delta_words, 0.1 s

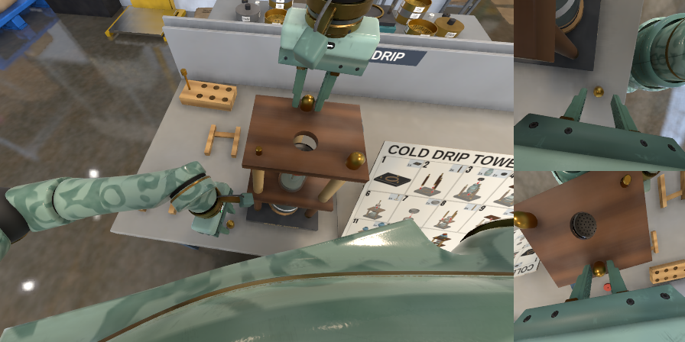R 88 246 264, 0 100 0, -97 0 23, 28. L -77 523 125, 20 98 -5, -24 0 -97, 44. Base. Camera 1296, 0 89 46, 100 0 0

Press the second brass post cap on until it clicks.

R up 9 tipaway 0 open 8 L right 0 B500500500
